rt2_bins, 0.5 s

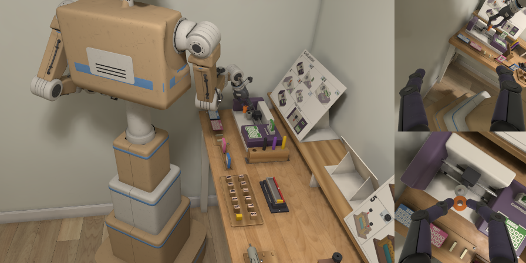R 467 -315 931, 40 -18 -90, -43 -90 -1, 20, tips 0 -19 146, 0 18 146. L 218 156 978, 62 -63 -46, -48 -77 41, 126, tips 0 75 146, 0 -74 147. Base. Camera -937 -727 1805, 73 36 -58, 44 -90 1

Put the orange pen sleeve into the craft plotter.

0 147 117 121 130 131 128 244 128 130 127 128 126 127 128 128 128 128 128 128 0 128 128 128 128 128 128 128 128 128
